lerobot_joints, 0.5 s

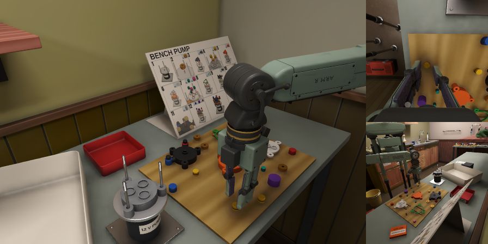R joints 51 100 -84 135 -79 87 153, 545 99 837, 0 0 -100, 93 37 0, 27. Torso joints 610. Base. Camera 200 349 1237, 83 -31 -47, -36 -93 -2
{"j1.pos": 51.4, "j2.pos": 99.7, "j3.pos": -84.1, "j4.pos": 135.4, "j5.pos": -79.0, "j6.pos": 87.4, "j7.pos": 152.6, "grip.pos": 23, "t1.pos": 610.4, "forward.pos": 0.0, "left.pos": 0.0, "turn_left.pos": 0.0}

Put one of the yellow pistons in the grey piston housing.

{"j1.pos": 51.1, "j2.pos": 98.4, "j3.pos": -88.0, "j4.pos": 135.9, "j5.pos": -82.7, "j6.pos": 85.6, "j7.pos": 153.0, "grip.pos": 7, "t1.pos": 610.5, "forward.pos": 0.0, "left.pos": 0.0, "turn_left.pos": 0.0}
